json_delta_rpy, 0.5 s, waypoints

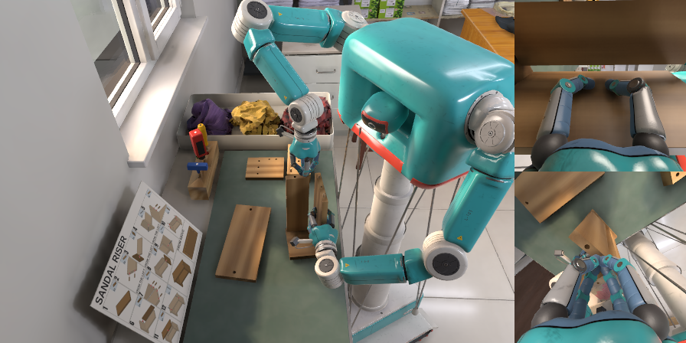R 313 -62 299, 1 1 -100, -93 36 -1, 0, tips 0 -7 125, 5 0 123, 0 6 125, -6 0 124. L 288 -8 153, -42 -91 -1, 63 -30 72, 19, tips 0 19 122, 19 0 122, 0 -14 122, -13 0 122. Base. Camera 755 663 1090, -27 -68 -68, -90 43 -7

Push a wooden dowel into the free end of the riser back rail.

{"right": {"position": {"x": 1.8, "y": -0.9, "z": 12.0}, "rotation": {"roll": -0.7, "pitch": 0.8, "yaw": 0.0}, "grip": 0.15, "thumb": {"thumb_x": 0.0, "thumb_y": -9.5, "thumb_z": -2.1}, "index": {"index_x": 10.6, "index_y": 0.0, "index_z": -0.1}, "middle": {"middle_x": 0.0, "middle_y": 10.2, "middle_z": -1.4}, "ring": {"ring_x": -9.5, "ring_y": 0.0, "ring_z": -1.1}}, "left": {"rotation": {"roll": 0.8, "pitch": 0.2, "yaw": -0.1}, "grip": 0.03, "thumb": {"thumb_x": 2.0, "thumb_y": -24.0, "thumb_z": -14.0}, "index": {"index_x": -42.0, "index_y": -4.0, "index_z": -43.0}, "middle": {"middle_x": 7.0, "middle_y": 39.0, "middle_z": -35.0}, "ring": {"ring_x": 34.0, "ring_y": -5.0, "ring_z": -30.0}}}
